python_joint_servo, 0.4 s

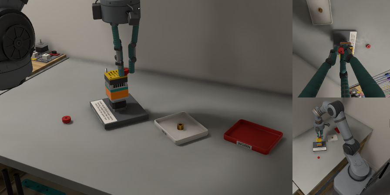R joints 27 -25 33 98 -16 58 -112, 584 -89 144, 0 0 -100, -100 -7 0, 23. Torso joints 817. Base. Camera -217 -584 535, 78 42 -46, 46 -89 -3
arm.servo_j([0.475, -0.433, 0.578, 1.707, -0.274, 1.005, -1.948])
arm.gripper.move(0.023)
torso.move(0.817)
base.move(0.000, 0.000, 0.000)

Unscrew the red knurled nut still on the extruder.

arm.servo_j([0.555, -0.538, 0.600, 1.663, -0.278, 1.034, -2.865])
arm.gripper.move(0.015)
